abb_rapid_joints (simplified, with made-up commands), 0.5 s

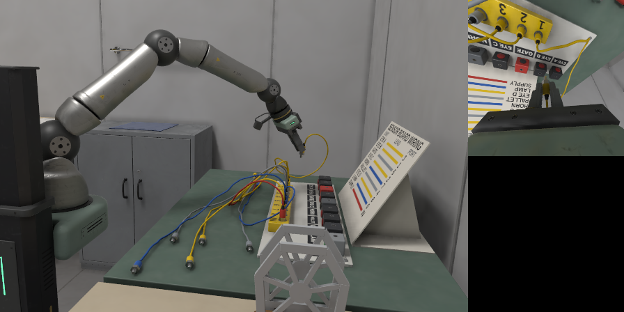R joints 46 44 -12 72 3 34 10, 467 -614 165, 22 -48 -85, 90 43 -1, 14. Torso joints 520. Base. Camera -896 -620 413, 97 16 -21, 17 -98 3
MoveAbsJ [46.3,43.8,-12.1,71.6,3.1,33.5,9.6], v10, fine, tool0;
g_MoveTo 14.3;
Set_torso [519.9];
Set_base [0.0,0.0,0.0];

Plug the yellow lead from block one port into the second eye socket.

MoveAbsJ [45.4,57.5,-18.7,60.1,3.1,24.1,19.0], v200, fine, tool0;
g_MoveTo 0.0;
